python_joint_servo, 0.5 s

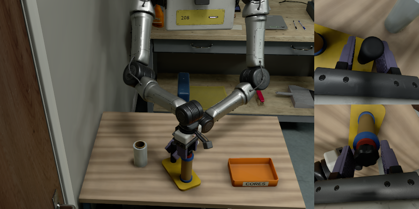R joints 48 9 -45 65 -142 98 169, 611 -99 1021, 0 0 -100, 73 -69 0, 48. L joints 30 4 -64 69 -146 22 -6, 516 -145 925, 46 -72 -52, -84 -54 0, 39. Torso joints 549. Base. Camera 1683 -249 2004, -81 3 -58, 4 100 -1
right.servo_j([0.845, 0.158, -0.792, 1.136, -2.487, 1.704, 2.942])
right.gripper.move(0.048)
left.servo_j([0.530, 0.069, -1.114, 1.204, -2.544, 0.392, -0.105])
left.gripper.move(0.039)
torso.move(0.549)
base.move(0.000, 0.000, 0.000)

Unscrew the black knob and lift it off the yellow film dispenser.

right.servo_j([0.846, 0.157, -0.791, 1.134, -2.487, 1.703, 2.941])
right.gripper.move(0.030)
left.servo_j([0.528, 0.069, -1.114, 1.204, -2.546, 0.386, -0.107])
left.gripper.move(0.016)
